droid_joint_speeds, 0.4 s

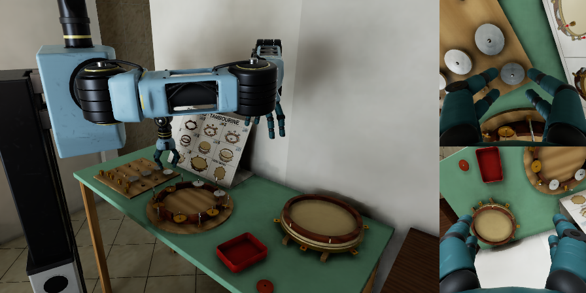R joints 92 31 -83 85 -89 98 144, 522 -125 364, 0 0 -100, 0 100 0, 112, tips 19 -66 131, 19 66 131, -19 66 131, -19 -66 131. L joints 54 75 -96 103 -111 53 26, 358 375 59, 0 -1 -100, 99 -17 0, 40, tips 18 28 131, 19 -28 131, -19 -28 131, -19 28 131. Torso joints 862. Base. Camera 8 -817 651, 43 82 -38, 89 -46 0

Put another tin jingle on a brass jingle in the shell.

[0.00, 0.00, 0.00, 0.00, 0.00, 0.00, 0.00, 0.00, 0.000, 0.000, 0.000, 0.000, 0.000, 0.000, 0.000, 0.000, 0.000, 0.000, 0.000, 0.000, 0.02, 0.01, -0.02, 0.01, 0.00, 0.00, 0.00, 0.64, 0.000, 0.000, 0.000, 0.000, 0.000, 0.000, 0.000, 0.000, 0.000, 0.000, 0.000, 0.000, 0.000, 0.000, 0.000, 0.000]
